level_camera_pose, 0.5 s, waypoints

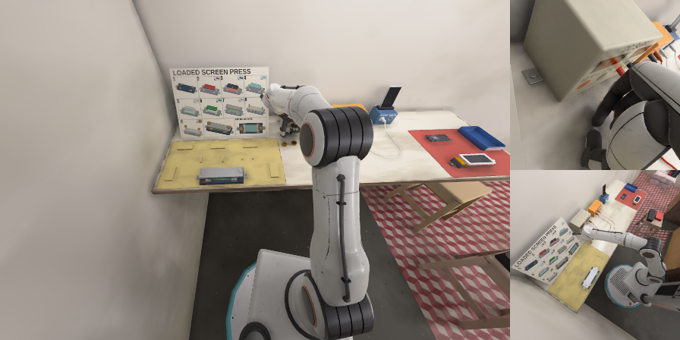R 185 590 712, 0 100 0, 86 -1 51, 0, tips 24 51 155, 26 80 156, 9 63 95, -14 58 85, -31 58 76. Base. Camera 588, 0 78 63, 100 0 0
R546648428500600500586499551000t500500500i500500500m500500500r500500500l500500500 B500500500

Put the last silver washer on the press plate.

R544634426500600501583499556000t500504498i501496499m500500499r500502498l501500500
